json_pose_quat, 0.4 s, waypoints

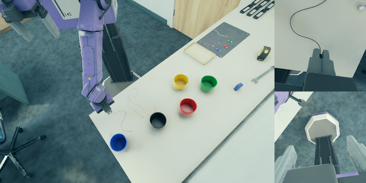R 411 -32 447, 0 0 -100, 0 -100 0, 94. L 538 94 50, 1 0 -100, 60 -80 1, 5. Camera 837 334 735, -50 -11 -86, 1 99 -13
{"right": {"position": [0.411, -0.032, 0.447], "rotation": [0.000, -1.000, 0.001, 0.001], "gripper": 0.094}, "left": {"position": [0.538, 0.094, 0.050], "rotation": [0.003, 0.949, 0.314, 0.003], "gripper": 0.005}}

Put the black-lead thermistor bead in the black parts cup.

{"right": {"position": [0.411, -0.032, 0.448], "rotation": [0.000, -1.000, 0.001, 0.000]}, "left": {"position": [0.519, 0.156, 0.208], "rotation": [0.000, 0.996, 0.090, -0.002], "gripper": 0.000}}
